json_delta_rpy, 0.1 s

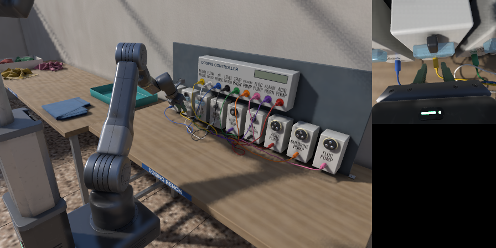R 710 319 76, 55 0 -83, 0 -100 0, 37. Base. Camera -241 -637 615, 65 63 -43, 70 -71 1

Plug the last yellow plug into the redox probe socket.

{"arm": {"position": {"x": -9.4, "y": 12.7, "z": 10.4}, "rotation": {"roll": 0.2, "pitch": 0.0, "yaw": 0.3}, "grip": 0.44}}
